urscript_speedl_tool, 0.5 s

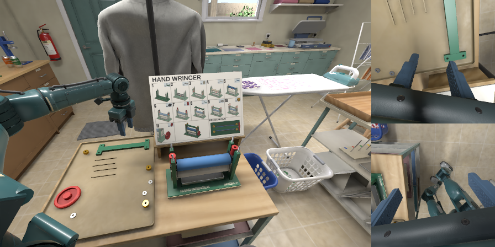R 391 221 90, 0 100 0, 42 0 -91, 110. L -256 401 502, -9 100 2, 25 0 97, 48. Base. Head 21 36. Camera 576, 0 59 80, 100 0 0

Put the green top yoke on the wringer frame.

speedl(in_tool([0.000, 0.000, 0.000, 0.00, 0.00, 0.00]), a=5) # right
rq_move(0) # right
speedl(in_tool([0.136, 0.064, 0.067, 0.04, -0.17, -0.70]), a=5) # left
rq_move(145) # left
set_base([0.000, 0.000, 0.000])
set_head([0.00, 0.00])
